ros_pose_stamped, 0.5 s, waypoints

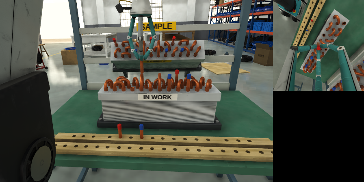R 549 -139 284, -1 0 -100, 100 0 -1, 11, tips 0 -12 199, 11 6 199, -9 6 199. Base. Camera -121 -179 405, 93 9 -36, 8 -100 -3
pose: {position: {x: 0.5490, y: -0.1395, z: 0.2842}, orientation: {x: -0.709, y: -0.705, z: 0.001, w: 0.004}}
gripper: {position: 0.0108}
thumb: {thumb_x: 0.0000, thumb_y: -0.0123, thumb_z: 0.1988}
index: {index_x: 0.0110, index_y: 0.0060, index_z: 0.1992}
middle: {middle_x: -0.0090, middle_y: 0.0056, middle_z: 0.1992}
base: {forward: 0.0000, left: 0.0000, turn_left: 0.000}

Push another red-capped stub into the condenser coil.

pose: {position: {x: 0.6280, y: -0.1725, z: 0.2495}, orientation: {x: -0.709, y: -0.705, z: 0.000, w: 0.001}}
gripper: {position: 0.0000}
thumb: {thumb_x: 0.0000, thumb_y: -0.0059, thumb_z: 0.1967}
index: {index_x: 0.0033, index_y: 0.0020, index_z: 0.1964}
middle: {middle_x: -0.0012, middle_y: 0.0015, middle_z: 0.1963}
